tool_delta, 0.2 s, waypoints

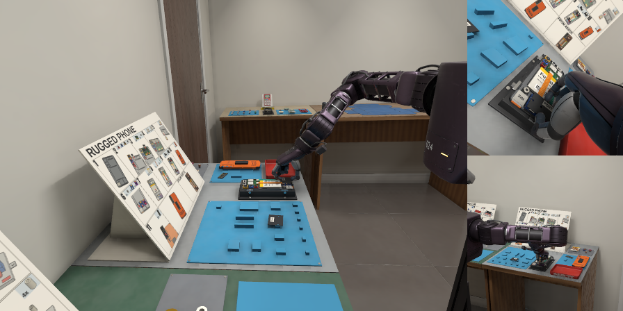R 156 379 829, -3 100 0, -100 -3 8, 14, tips 14 20 91, 15 56 92, 5 37 55, -9 35 49, -18 34 45. Base. Camera 411, -1 32 95, 100 4 0

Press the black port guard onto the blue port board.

R500499504500500500486t499502499i501494497m500500500r500500500l501500500 B500500500
